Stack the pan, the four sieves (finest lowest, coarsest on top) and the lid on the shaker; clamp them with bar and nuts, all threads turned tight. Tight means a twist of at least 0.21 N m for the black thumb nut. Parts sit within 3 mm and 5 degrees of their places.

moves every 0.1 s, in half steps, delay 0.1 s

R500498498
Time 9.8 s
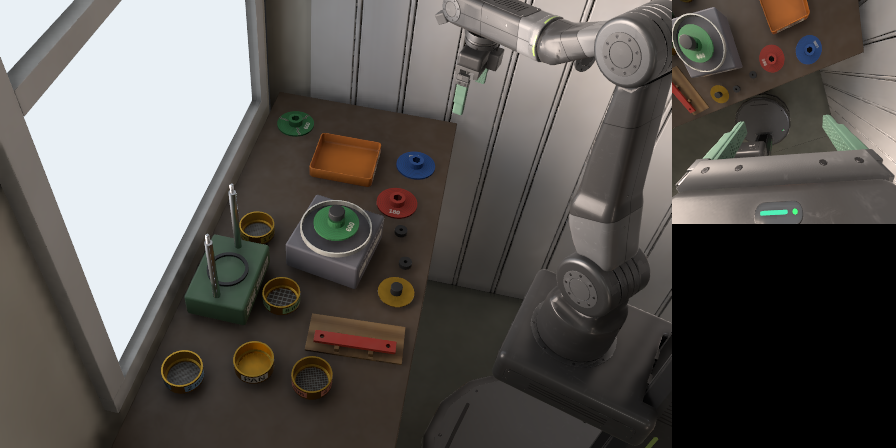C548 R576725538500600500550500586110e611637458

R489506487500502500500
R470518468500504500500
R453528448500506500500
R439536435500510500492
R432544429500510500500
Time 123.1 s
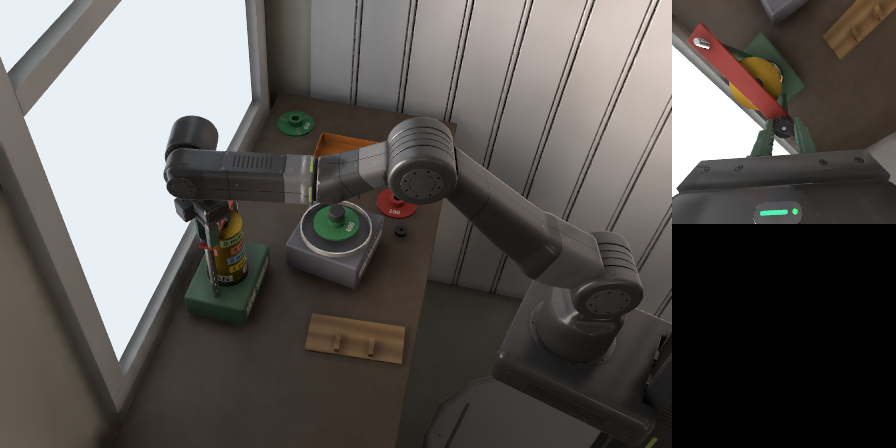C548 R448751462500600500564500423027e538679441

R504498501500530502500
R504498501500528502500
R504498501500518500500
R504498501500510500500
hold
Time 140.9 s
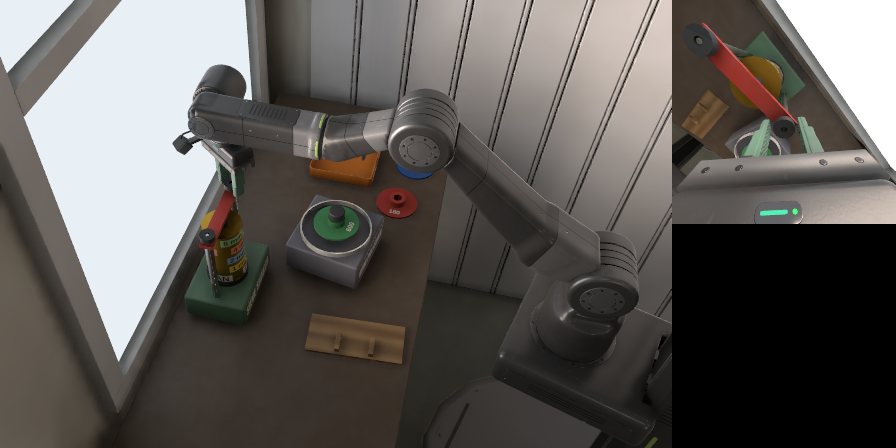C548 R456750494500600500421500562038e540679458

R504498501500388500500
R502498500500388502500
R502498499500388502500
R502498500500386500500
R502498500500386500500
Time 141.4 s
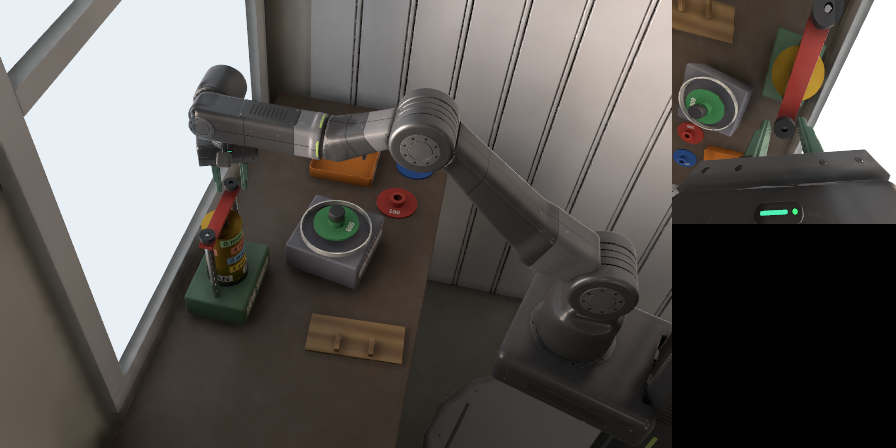C548 R456750494500600500407500464038e540679458

R502500500500388500500
R504498501500396502500
R502498499500434502500
R502498500500474500500
hold
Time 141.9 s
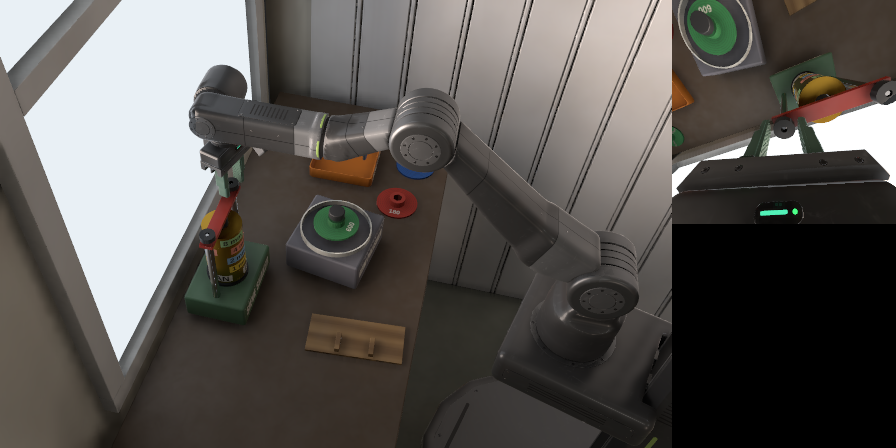C548 R456750494500600500452500412038e540678458

hold
R504498499500502500478
hold
hold
R502498500
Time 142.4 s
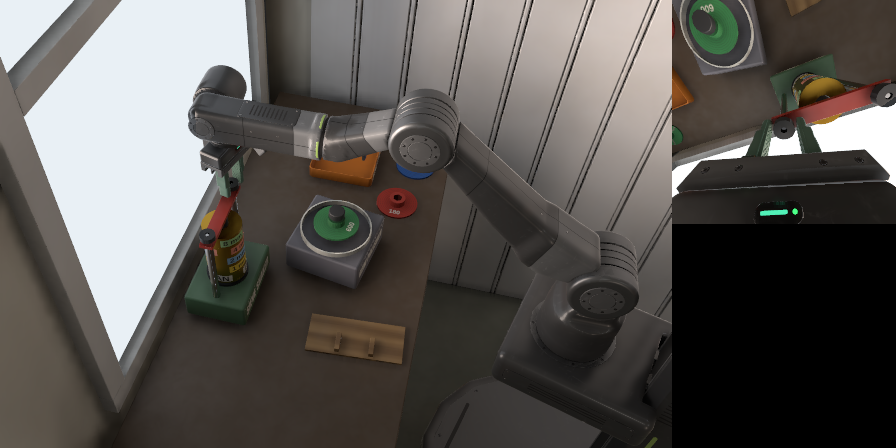C548 R456750494500600500452500412029e540679458

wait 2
R502498500500506502500
R502498500500544502500
R502498500500588500500
R502498500500610500500
R502498500500612500500
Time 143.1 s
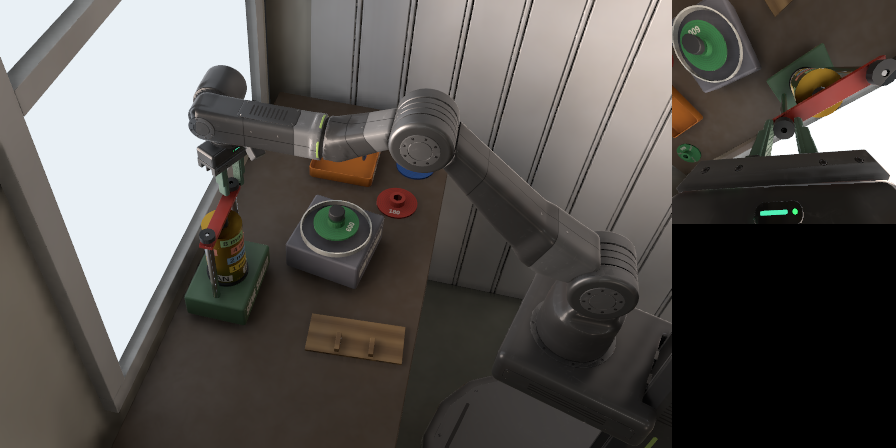C548 R456750494500600500421500439029e540679458

R502498500500612500500
R503498503502614500500
R503498503502614500500
R504498501500612500500
R504498501500612500500
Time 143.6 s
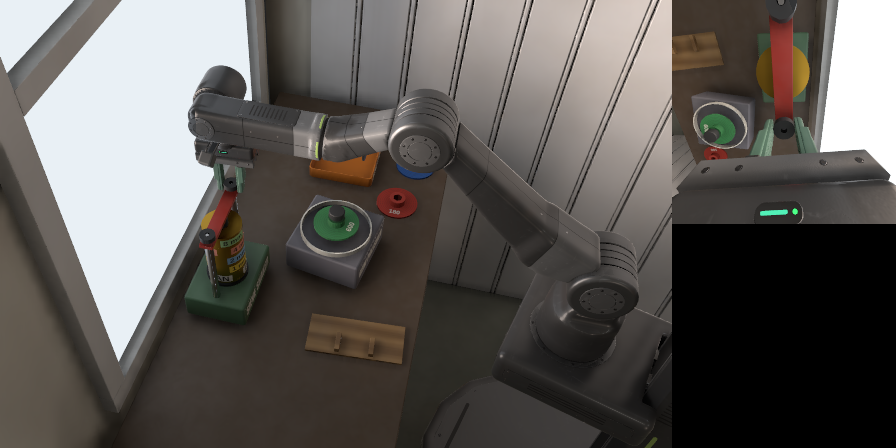C548 R456750494500600500407500537029e540679458

R504496501500614500500
R506496501500614500500
R506496501500612500500
R506496501500612500500
R506496501500614500500
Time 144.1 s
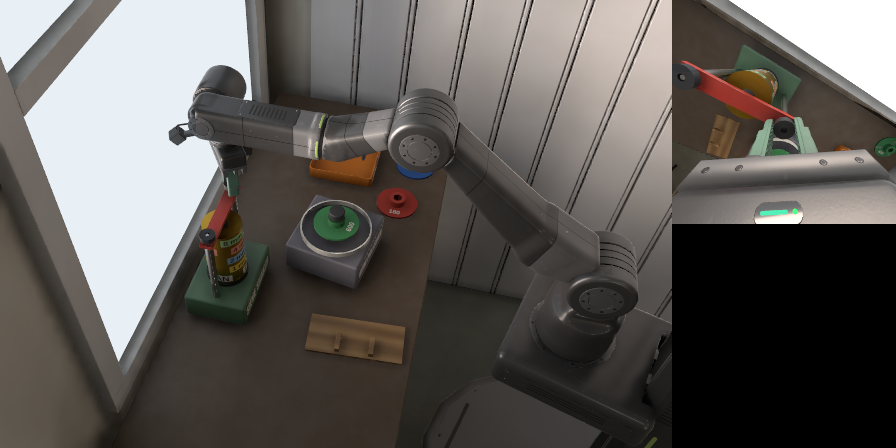C548 R455750494500600500484500599029e540678458

R506496499500614498500
R506496499500612498500
R506496499500612500500
R506496499500614500500
R504496499500614498500
